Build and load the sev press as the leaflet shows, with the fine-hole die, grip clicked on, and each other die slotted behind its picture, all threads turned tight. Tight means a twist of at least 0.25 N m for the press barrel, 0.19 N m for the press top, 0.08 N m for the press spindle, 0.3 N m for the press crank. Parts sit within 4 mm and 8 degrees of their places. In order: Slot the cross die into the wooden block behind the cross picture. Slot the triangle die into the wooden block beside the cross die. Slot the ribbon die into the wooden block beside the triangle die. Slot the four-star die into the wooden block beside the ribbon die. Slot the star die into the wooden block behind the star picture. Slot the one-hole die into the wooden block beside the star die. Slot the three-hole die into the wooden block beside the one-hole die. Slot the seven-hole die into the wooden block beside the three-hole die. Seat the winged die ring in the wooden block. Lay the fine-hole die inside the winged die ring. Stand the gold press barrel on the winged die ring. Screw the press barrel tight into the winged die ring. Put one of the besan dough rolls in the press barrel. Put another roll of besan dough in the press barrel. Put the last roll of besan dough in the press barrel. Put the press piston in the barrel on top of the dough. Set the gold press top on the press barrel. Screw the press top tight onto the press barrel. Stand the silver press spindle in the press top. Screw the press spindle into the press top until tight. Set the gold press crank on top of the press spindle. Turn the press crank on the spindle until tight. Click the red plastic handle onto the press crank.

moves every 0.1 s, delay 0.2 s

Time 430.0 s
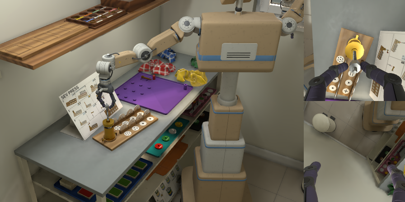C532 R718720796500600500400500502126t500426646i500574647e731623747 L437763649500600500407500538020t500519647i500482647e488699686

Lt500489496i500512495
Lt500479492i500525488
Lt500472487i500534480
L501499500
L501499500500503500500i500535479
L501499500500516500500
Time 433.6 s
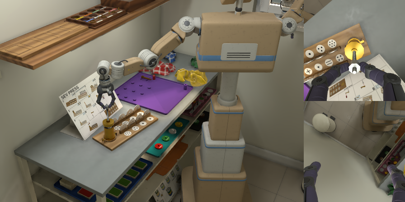C532 R718720796500600500400500502126t500426646i500574647e731623747 L437763649499600500409500459015t500516646i500485646e495706679

hold
Lt500487495i500520491
Lt500501500i500501500
Lt500502500i500498500
Lt500504500i500496500
Lt500506500i500493500
Lt500506500
Lt500503500
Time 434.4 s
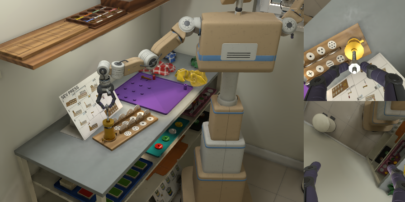C532 R718720796500600500400500502126t500426646i500574647e731623747 L437763649499600500408499460025t500521646i500480647e495706679

Li500499500
L502498500500491500500
L501498500500476500500
L501499499500462500500
L501499499500451500500
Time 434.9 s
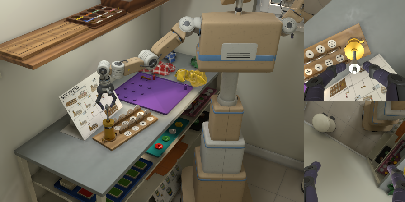C532 R718720796500600500400500502126t500426646i500574647e731623747 L437763650500600500420500440032t500525646i500476647e495707679

L501499500500446500500
L501498500500445500500
L501498499501445500500
L501498499500446500500
L501499500500445500500
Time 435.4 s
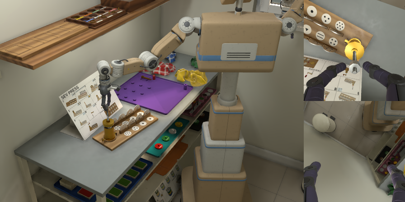C532 R718720796500600500400500502126t500426646i500574647e731623747 L437763649500600500498500400032t500525646i500476647e496710682

L501499500500444500500
L501498499500445500500
L501498499500445500500e494493503
L501499499500444500500
L501499499500444500500
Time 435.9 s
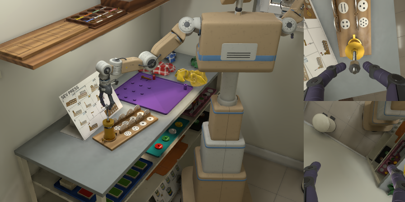C532 R718720796500600500400500502126t500426646i500574647e731623747 L437763650499600500584501446032t500525646i500476647e494709684

L501498500501445500500
L502498499500444500500
L501498499500446499500
L501498499500445499500
L501498500500445500500
